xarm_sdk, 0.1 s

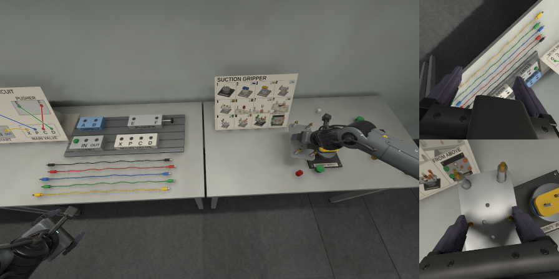R 509 -533 152, 46 -19 -87, -38 -92 0, 79. L 347 424 243, 41 24 -88, 73 49 47, 94. Base. Camera 224 -14 849, 47 -11 -87, -22 -98 0
right.set_servo_cartesian([509.0, -533.1, 151.5, 180.0, -29.7, -22.5])
right.set_gripper_position(718)
left.set_servo_cartesian([347.1, 423.6, 243.1, 151.9, 1.5, 122.8])
left.set_gripper_position(850)
base.move(0.0, 0.0, 0.0)

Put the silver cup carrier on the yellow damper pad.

right.set_servo_cartesian([497.5, -582.1, 158.8, 180.1, -30.0, -46.6])
right.set_gripper_position(626)
left.set_servo_cartesian([347.7, 423.3, 243.1, 151.9, 1.5, 122.8])
base.move(0.0, -0.2, 0.0)
